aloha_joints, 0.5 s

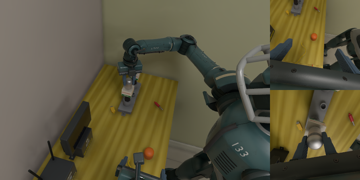R joints 94 71 -86 99 -87 98 102, 440 -389 1042, -1 0 -100, -96 -29 0, 35. L joints 60 42 -39 112 -67 87 -39, 376 78 1130, -20 -74 -65, -96 27 -2, 110. Torso joints 424. Base. Camera 446 324 1719, -4 -70 -71, -100 -3 8
[1.056, 0.736, -0.679, 1.961, -1.162, 1.525, -0.678, 1.00, 1.638, 1.232, -1.493, 1.729, -1.520, 1.709, 1.775, 0.31, 0.424, 0.000, 0.000, 0.000]

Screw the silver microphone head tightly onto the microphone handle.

[1.057, 0.736, -0.679, 1.961, -1.162, 1.526, -0.677, 1.00, 1.632, 1.233, -1.487, 1.730, -1.521, 1.709, 2.044, 0.28, 0.424, 0.000, 0.000, 0.000]
